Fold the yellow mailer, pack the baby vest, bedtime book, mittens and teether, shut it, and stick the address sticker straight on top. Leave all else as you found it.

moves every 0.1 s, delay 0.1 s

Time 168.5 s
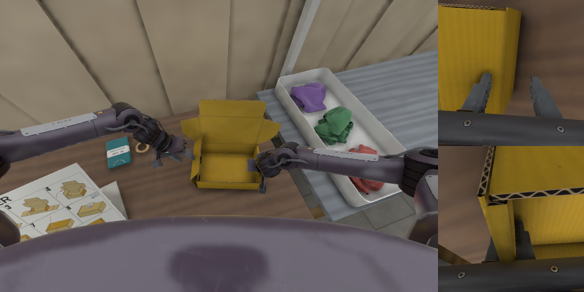C560 R543686332500592539400500502009e609584282 L473665329549587499413549502063e391572282 E500560

L532510499499500492500
L529512500500500495500
L522513500500500499500e513508509
L514513501500500504500
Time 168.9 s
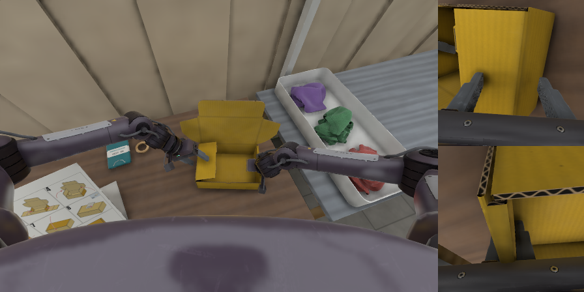C560 R543686332501592539400500502009e608584282 L485670328557582498418557502071e397578285 E500560

L509511503502499511500
L505511505503499516500
L504511506504498518500
L503510506505498518500
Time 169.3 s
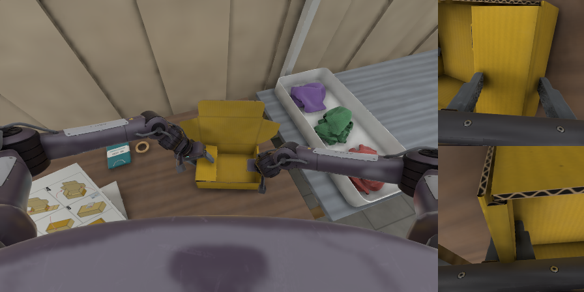C560 R543686332501592540400500502009e608585282 L487674330539592503408539502071e404579292 E500560

L502506504504499511497
L501503502502499504509
hold
hold
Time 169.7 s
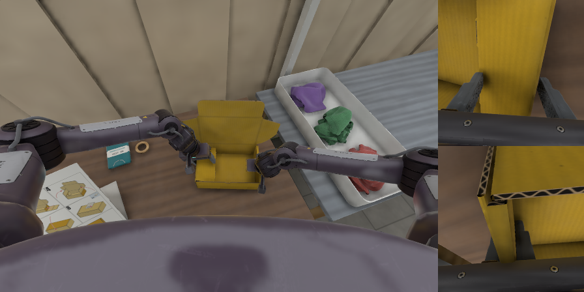C560 R543686332501592539400500502009e608585282 L487676331529596507404529502069e408579294 E500560

hold
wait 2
L501501500501500501490
L499503501502500502490
L496506503505499505490
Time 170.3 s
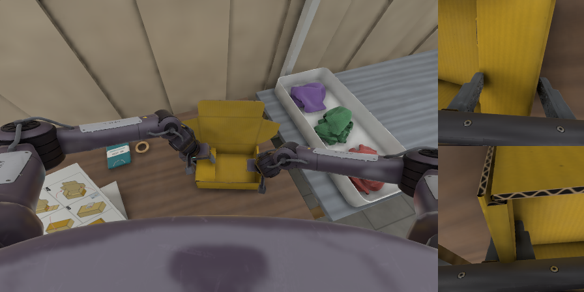C560 R543686332500592539400500502009e608585282 L487676331528596508404528502070e408579294 E500560

L493509505509499509460
L492511506511499511490
L491511506511498512460e509502505
L488511506511497512460e510502505
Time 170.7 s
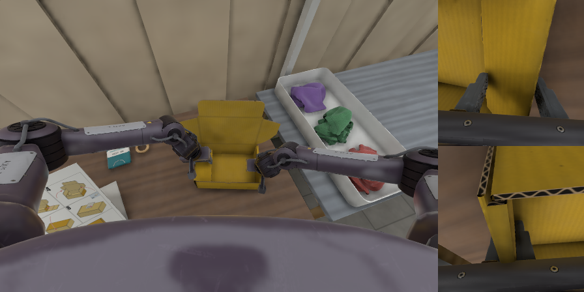C560 R542686332500592539400500502009e608585282 L484680333515597521401515504044e410580295 E500560

L491509506511498510472
L493510504512499507500
L495508501512499505500
L494505500508499503500
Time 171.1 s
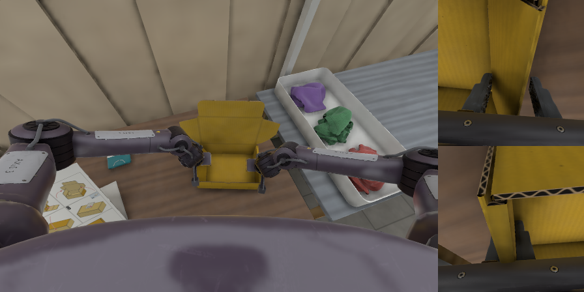C560 R542686332500592539400500502009e608585282 L481683335503592538400502503034e412582295 E500560

hold
L497501501
hold
hold
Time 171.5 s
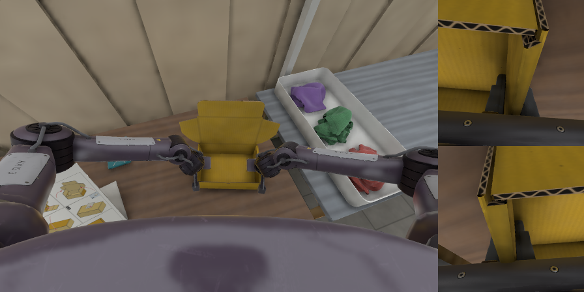C560 R542686332500592539400500502009e608585282 L481684335501591542400501502012e412582295 E500560

L499501501500500501497
L499501501500500501497
L499501501500500500497
hold
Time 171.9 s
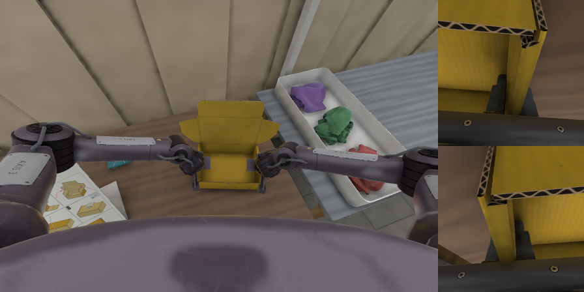C560 R542686332500592539400500502009e608585282 L480684335501591542400500502011e412582295 E500560

hold
hold
L500500501500500500497
L500500501500500500497
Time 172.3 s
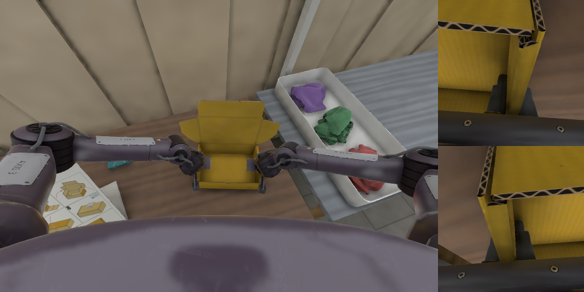C560 R542686332500592539400500502009e608585282 L480684335501591542400500502010e412582295 E500560

L500500501500500500497
hold
hold
hold
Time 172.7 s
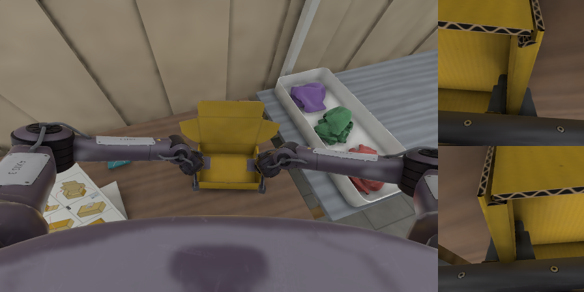C560 R542686332500592539400500502009e608585282 L480684335501591542400500502009e412583295 E500560

L501503501
L501507501
L501512501
L500516500
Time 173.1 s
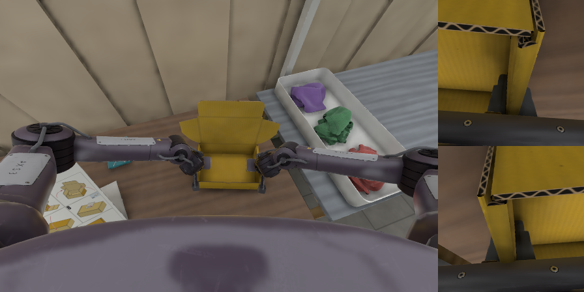C560 R543686333500592539400500502009e608585283 L480684335501590543400500502009e413583296 E500560

L500518500
L500520500
L500521500
L500521501501501500504
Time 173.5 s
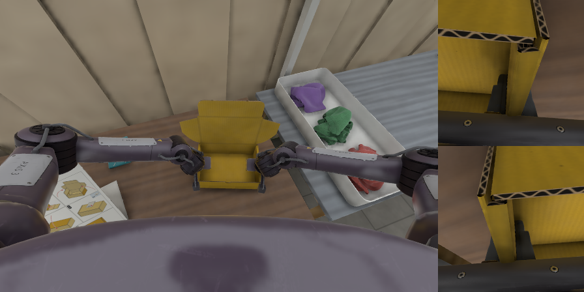C560 R543686333500592539400500502009e608585283 L480686336500591541400500502010e413584296 E500560

hold
R502516499
hold
hold
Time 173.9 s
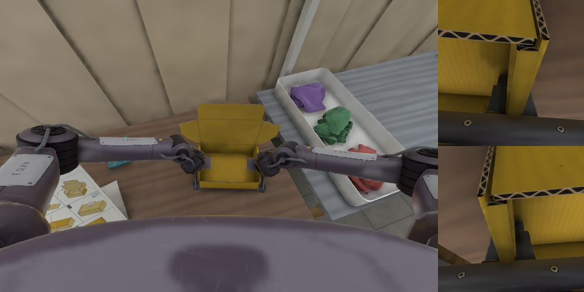C560 R543686334500592539400500502009e608585284 L480686336500591541400499502010e413584296 E500560

hold
hold
R502516499504499500517 L500520502502500499517
Le505502501
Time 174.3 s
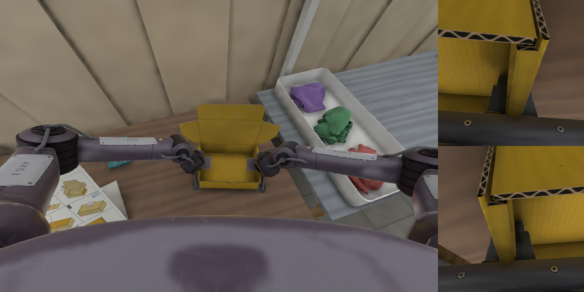C560 R543686334500592539400500502009e608585284 L480686336501592540400500502016e413584296 E500560

hold
L499518503
L499518503504500501500
R503516499503499499500
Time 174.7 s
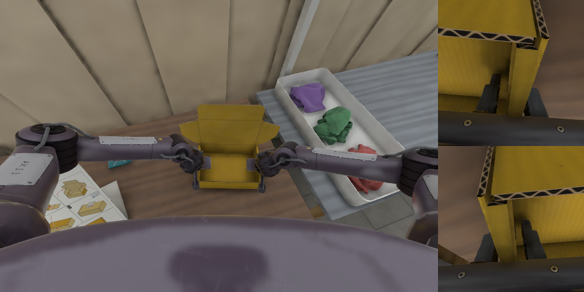C560 R542686334500592540400499502026e608585284 L480687335502592539400501502027e413583297 E500560

hold
hold
R502504496 L499507499504500501540
R502490492 L499493494504500501540
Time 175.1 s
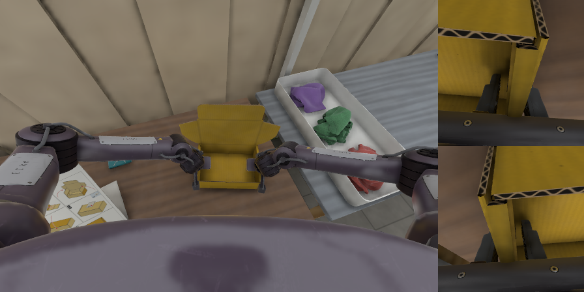C560 R543686333500592539400500502026e608585283 L480686335502592539400501502027e413583296 E500560

R501469487e516486492 L500472487504500501540e488491498
R500448482e518480492 L500451481504500500540e484485498
R504445476501495499500e519478489 L491446482503500500540e480482496
R510455473498488498500e520476486 L480454487502500500540
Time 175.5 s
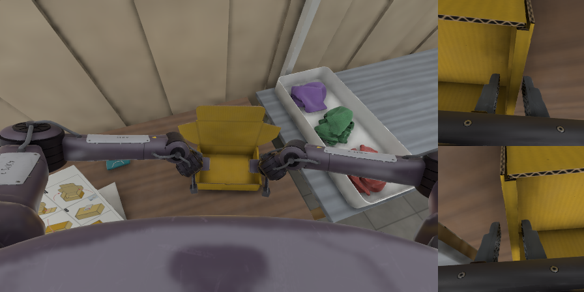C560 R543670324500591541400500500026e615577276 L479671327501591541400500502043e405577291 E500560

R517474473495481496500 L464473500500499500540
R524490472492476494500 L450491510499498500540
R526496471491474494500 L444499514497496500540
R526497469492474494500 L443500513495493499540e473481475
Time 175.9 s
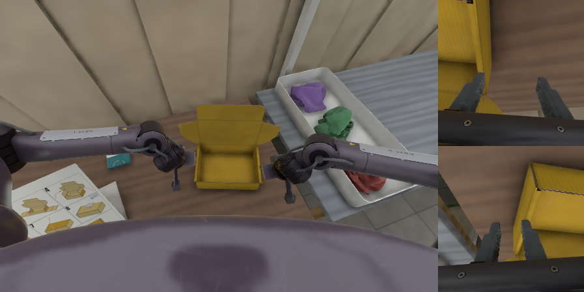C560 R552660313495595532405505469026e625567266 L462662328500591541400500500069e390569282 E500560

R527497468492474494500 L444499512495491499534e479482479
R528498469491474494500 L445500512495490499500
R527498469491473494500 L444501513494489499500
R526497470492473494500 L444501514493490499500
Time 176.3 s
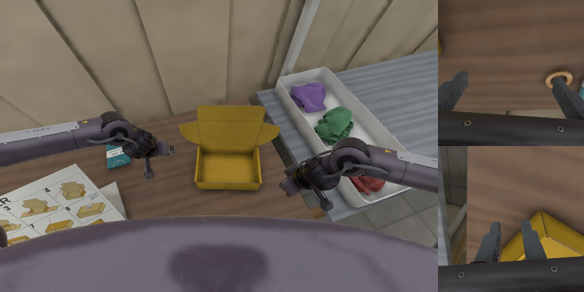C560 R564659300494598517426507433026e631559255 L437662335496594533401501486110e382563273 E500560

R526498470492474495500 L445502514493490499500
R526498471492475495500 L445505513494490499500
R521498476493480495500 L446510512495490499500e500498501
R515498482495486496500 L447515512495492500500e503500506
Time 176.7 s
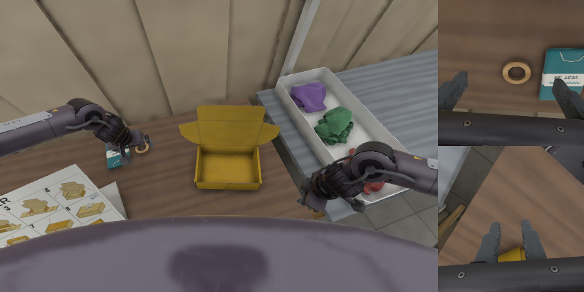C560 R576657287498600503458502409026e633554247 L412663341494597522405501470110e380561270 E500560

R508499491497492498500 L448517513497495500500e505504508
L451518511499497500500
L459514508
L471509506
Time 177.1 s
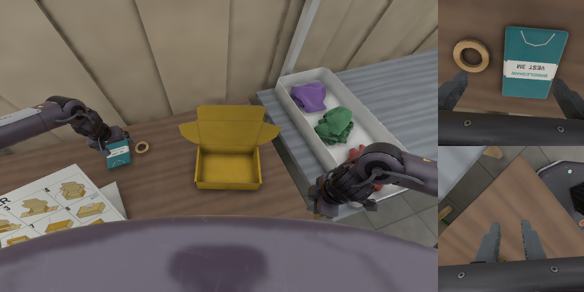C560 R579657284500600499467499406026e633554246 L389671346493598518407500463110e382563272 E500560

R501501498 L486504503
L497501500
hold
hold
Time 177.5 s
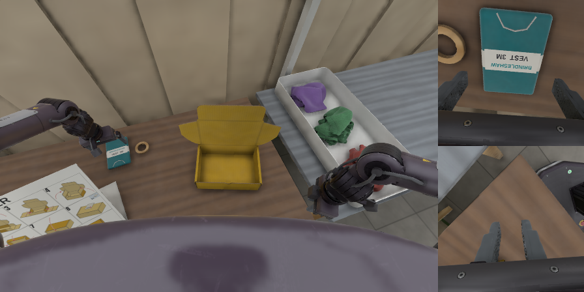C560 R579657283500600499467500406026e633554246 L384673348493598518407500463110e382564272 E500560

L500500499
hold
hold
R501500498
R502500497
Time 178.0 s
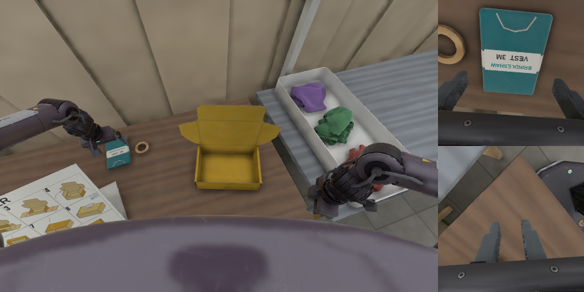C560 R579657283500600499467500406026e633554245 L384673348493598518407500463110e382564272 E500560

hold
hold
L500499499
L500502499
L500509499
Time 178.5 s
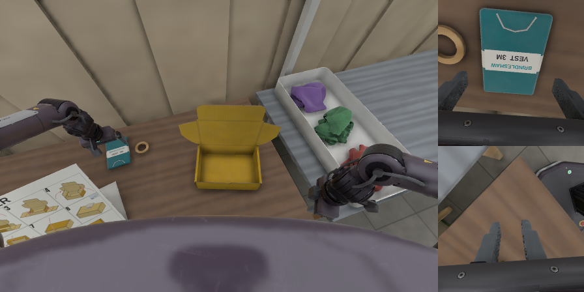C560 R579657283500600499467500406026e633553245 L384673348493598518407500463110e382564273 E500560

L500517500
L500525501
L500528501
L500523500500500500500
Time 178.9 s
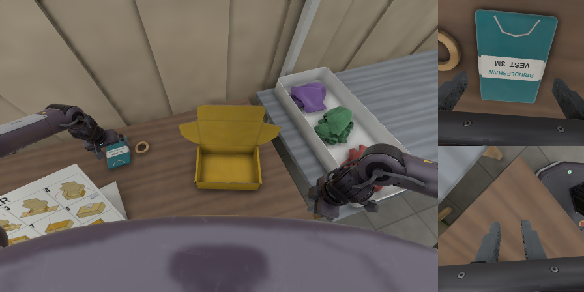C560 R579657283500600499467500406026e633553245 L384682348493598518407500463110e386570276 E500560

L500516499
R500499499 L500509498
L500505498
hold
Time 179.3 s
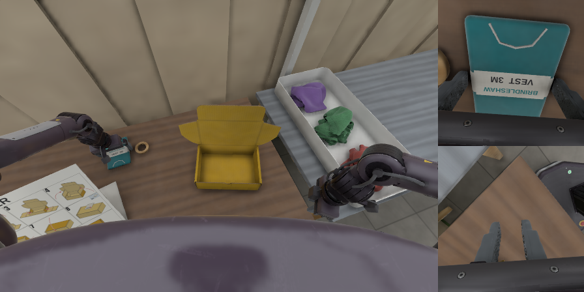C560 R579657283500600500467500406026e633553245 L383689348493598518407500463110e388573277 E500560

hold
hold
L501501499500500500476
hold
hold
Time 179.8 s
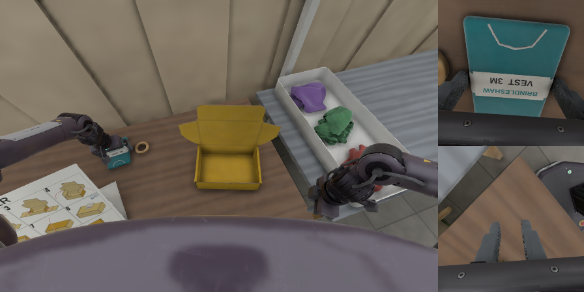C560 R579657283500600499467500406026e633554245 L383689348493598518407500463110e388573278 E500560

hold
hold
hold
L500501499
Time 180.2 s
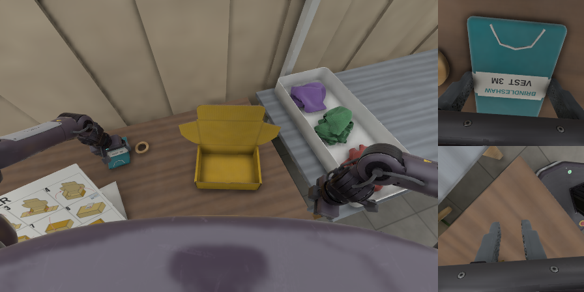C560 R579657283500600500467500406026e633554245 L384689348493598518407500463091e388573278 E500560

hold
hold
hold
L503490498
L510479495e491486495
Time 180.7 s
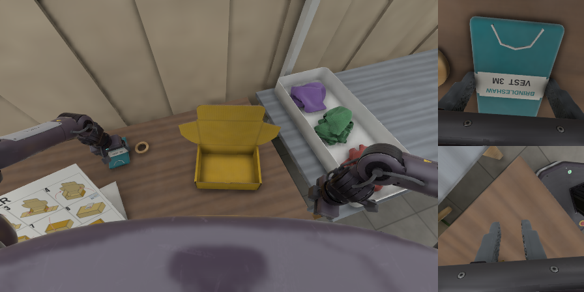C560 R579657283500600499467500406026e633554245 L384688348493598518407500463089e387572277 E500560

L525473490500501500500e489482493
L541473482500503500500
L549476479500509500500
L550479479500516500500
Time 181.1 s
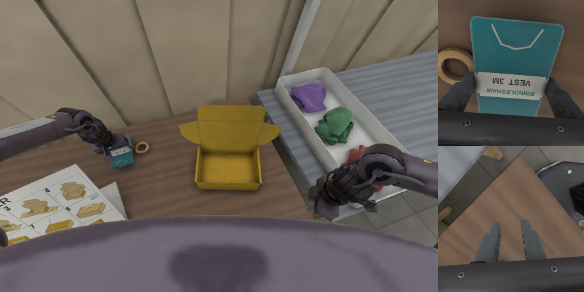C560 R579657283500600499467500406026e633554245 L397678343494598518406500467088e382565271 E500560

L549481481500523500500
L546483481500527500500
L544483481499528500500
L545483481499528499500e501493505
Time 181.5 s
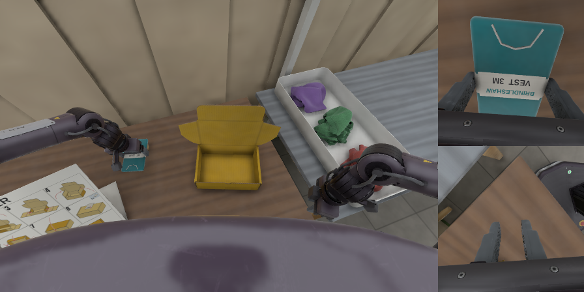C560 R579657283500600499467499406026e633554245 L418669334500598519400499503088e380562269 E500560

L545484482500528499500
L545486482500528500500
L545490482500528500500
L545494483500528500500
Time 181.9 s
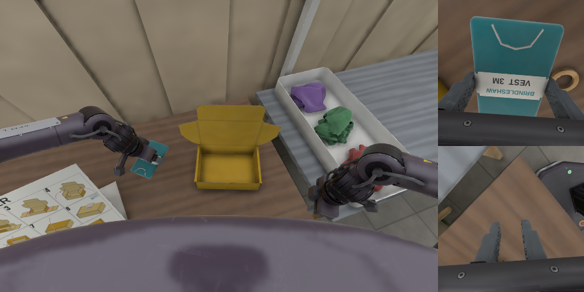C560 R579657283500600499467500406026e633554245 L439663327508598517411500545088e382561273 E500560

L545497487500527500500
L546499491499527500500e520504528
L547499496499528499500e526503532
L548499499500528500500e529504532
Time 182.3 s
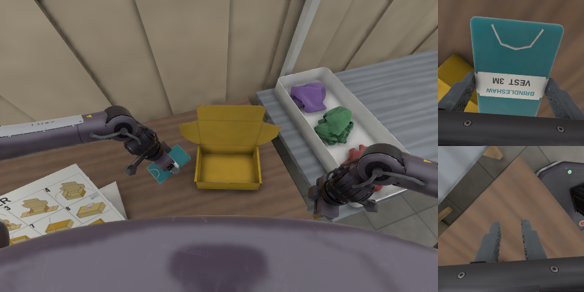C560 R579657283500600500467500406026e633554245 L459662322515598511438500578088e390563285 E500560

L548499500500528500500e534504532
L548499501500528500500
L549499500500527500500
L551499500500525499500
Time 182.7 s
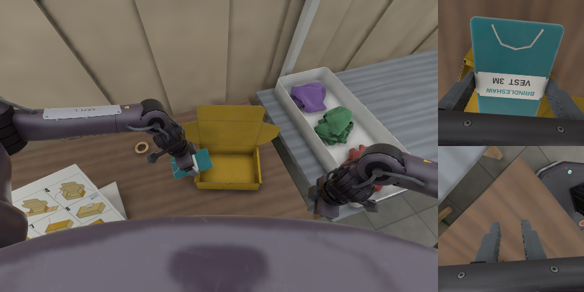C560 R579657283500600499467500406026e633554245 L481662323518598504477500597088e406565298 E500560

L554499500500518499500
L554499500501511500500e550503520
L544499500501505500500e542501514
L531498500
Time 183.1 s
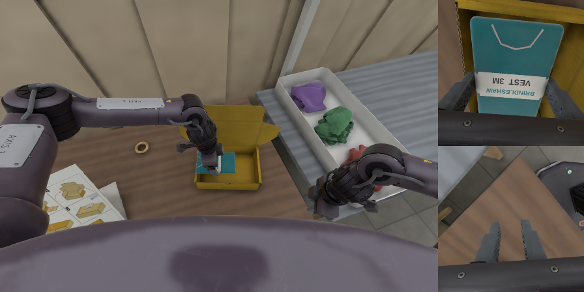C560 R579657283500600499467499406026e632554245 L505662323519598500502500600088e426567306 E500560

L515499499
hold
hold
hold
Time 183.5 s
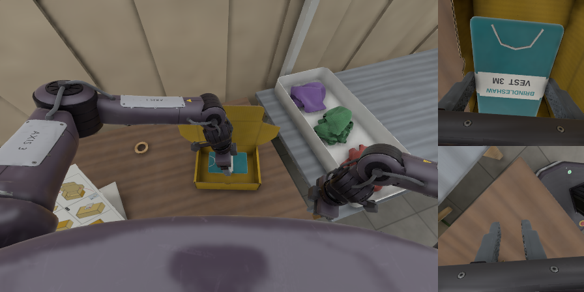C560 R579657283500600499467500406026e632554245 L510662323519598500502500600088e430567307 E500560

hold
hold
L499498499
L498498498
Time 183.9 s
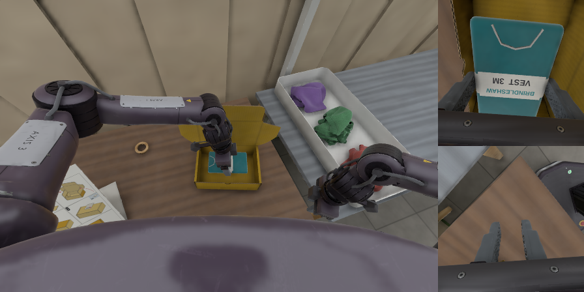C560 R579657283500600499467499406026e632554245 L510662323519598500502500600088e430567307 E500560

hold
hold
hold
L499508500
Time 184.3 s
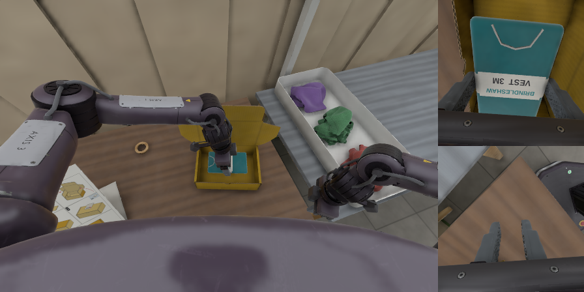C560 R579657283500600499467499406026e633554245 L510662323519598500502500600088e429567307 E500560

L499518500
L499528501
L500535503
L500538504
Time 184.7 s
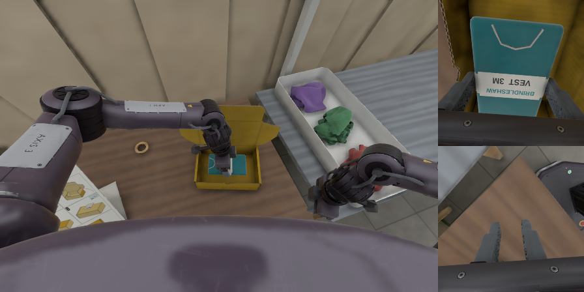C560 R579657283500600500467499406026e632554245 L510671324519598500502500600088e433573306 E500560

L499537504
L499528502
L499518499e509507498
L499509499
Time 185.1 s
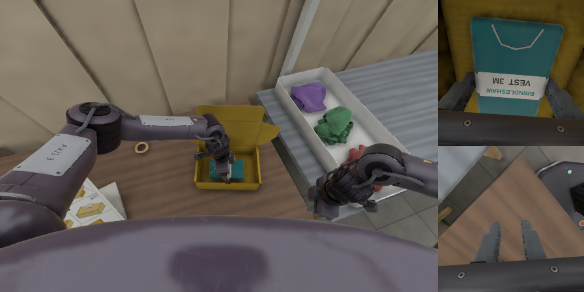C560 R579657283500600499467499406026e632554245 L510686326519598499502500600088e437579304 E500560

L499504499
L499502499
L499500499
hold
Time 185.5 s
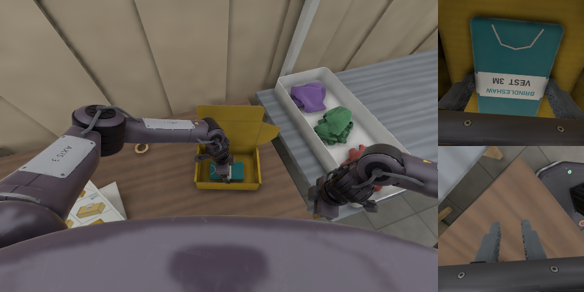C560 R579658283500600499467499406026e632554245 L510688326519598500502500600088e438580304 E500560

hold
L499500499500500500522
hold
hold
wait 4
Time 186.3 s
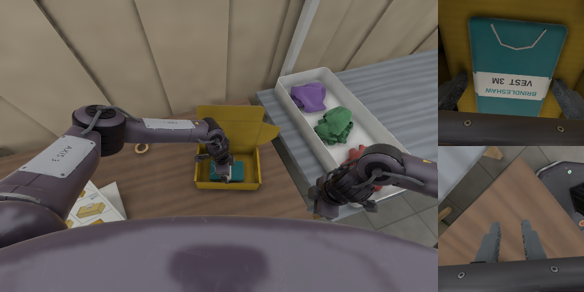C560 R579658283500600499467499406026e632554245 L510688326519598500502500600110e438580304 E500560

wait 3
L499487498
L499472497
L499456496
L497447492e484474507
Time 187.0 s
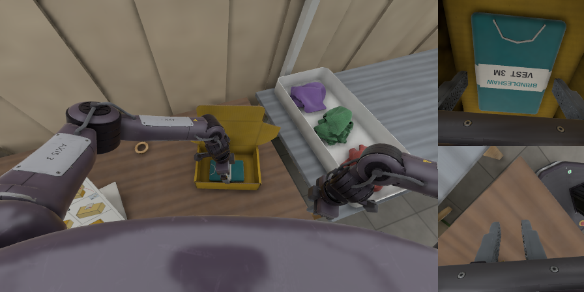C560 R579658283500600499467499406026e632554245 L510680325519598500502500600110e433575305 E500560

L484453482
L470467472500499500500
L459483466499494500500
L454494463498487501500
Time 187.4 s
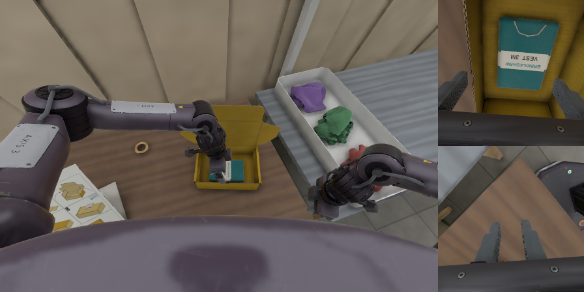C560 R579657283500600499467499406026e632554245 L502662316519598501500499600110e417568303 E500560

L455500463497479502500e461500480
L458501465497474502500
L460500466497472502500
L459500466497471502500
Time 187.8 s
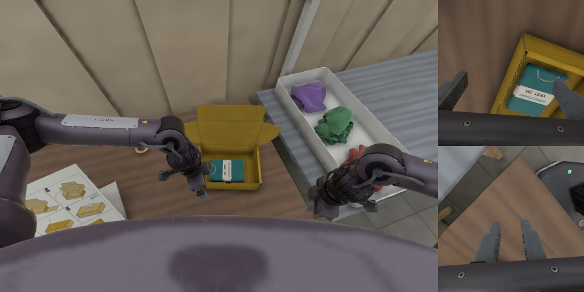C560 R579657283500600499467499406026e633553245 L483661301516599503466503594110e400568292 E500560

L459500467497471502500
L460500467497471502500
L460500467497472502500e470492465
L460500468497472502500
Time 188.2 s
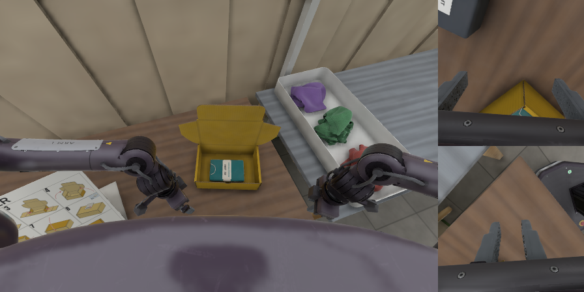C560 R579657283500600499467499406026e633554245 L465661286512599505428505569110e385566277 E500560

L460500468497471502500
L460500467497471502500
L460500467497472502500
L460500467497472502500
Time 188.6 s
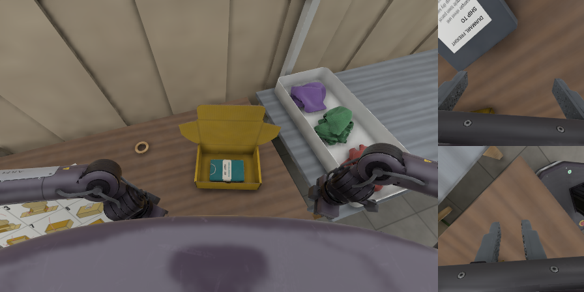C560 R579657283500600499467499406026e633554245 L448661272506600504405505531110e374559253 E500560

L460500467498472502500
L461500466497472502500
L464500463497472502500
L470503459498474502500e507469453
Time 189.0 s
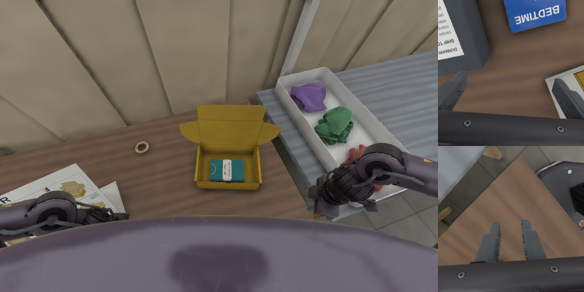C560 R579657284500600500467500406026e633554246 L430661257502600502401502487110e372545228 E500560

L488514455499482501500e504482481
L504524454500491500500e498503518
L508525462499497501500e494518532
L507520475e496522525
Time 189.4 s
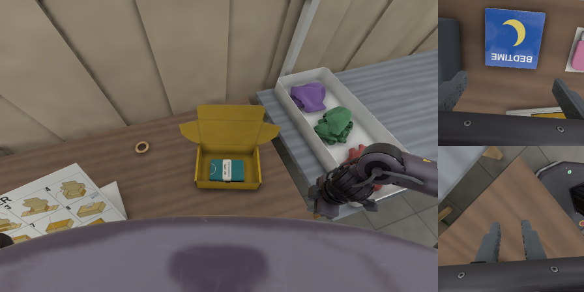C560 R579657284500600500467500406026e633554247 L427669238500600500406500465110e371544230 E500560

L504511488e500515513
L502503495e500505504
Le500502501
hold
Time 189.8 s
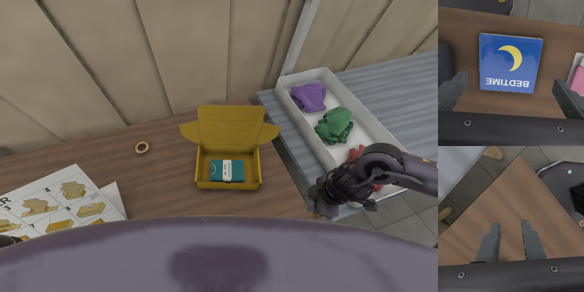C560 R579657284500600499467500406026e633554246 L428673233500600499406499465110e371549233 E500560

L500500500
L500501500
L500507500
L500515500
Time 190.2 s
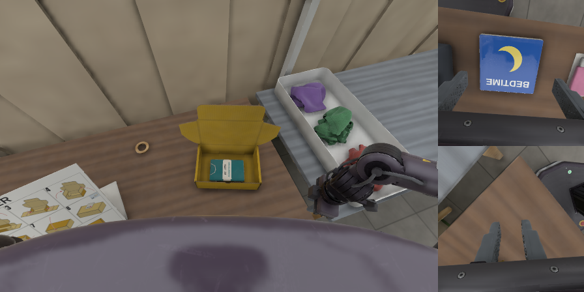C560 R579657284500600499467499406026e633554246 L428674233500600500406500465110e371550234 E500560

L501524500
L501529500
L501525500e503523511
L500518499
